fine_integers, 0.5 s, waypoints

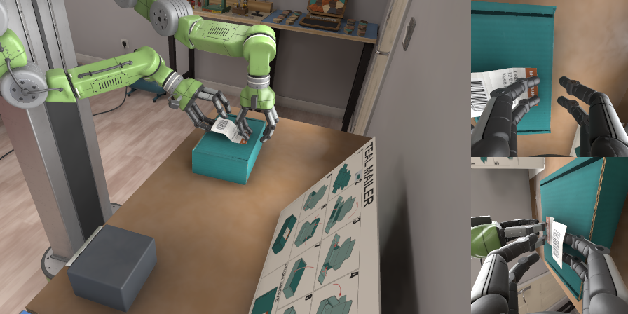R 487 -6 120, 87 -1 -50, -50 0 -87, 35, tips 18 -26 147, 18 25 147, -18 26 146, -18 -26 147. L 598 -8 94, 7 0 -100, 100 -1 7, 30, tips 19 22 147, 18 -23 147, -18 -24 147, -18 22 146. Base. Camera 731 -827 593, -18 80 -58, 96 27 6
48677,-648,12038,-15817,15891,-9201,3474,1830,-2583,14651,1842,2491,14668,-1842,2555,14615,-1842,-2590,14697,59786,-830,9405,21928,21737,799,2954,1870,2235,14672,1842,-2320,14670,-1842,-2396,14663,-1842,2193,14640,0,0,0

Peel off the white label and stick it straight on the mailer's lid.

46552,-633,12188,-15821,15898,-9190,3557,1829,-2593,14649,1842,2568,14667,-1842,2551,14608,-1842,-2578,14703,59312,-632,8043,21964,21776,768,3925,1867,2241,14672,1842,-3216,14970,-1842,-3378,14961,-1842,2219,14648,1,-15,-1
